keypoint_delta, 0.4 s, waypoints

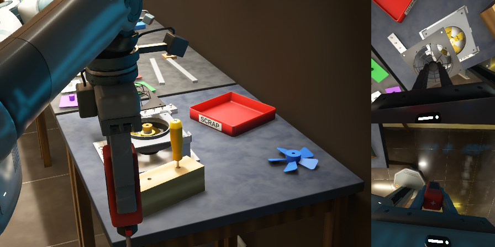R -97 419 685, 1 100 0, 23 0 -97, 42. L -194 611 1568, 0 100 -1, 2 -1 -100, 30. Base. Camera 777, -1 42 91, 100 3 0

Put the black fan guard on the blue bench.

R500499500503500490498500510 L423560598502501511498500492 B500500500
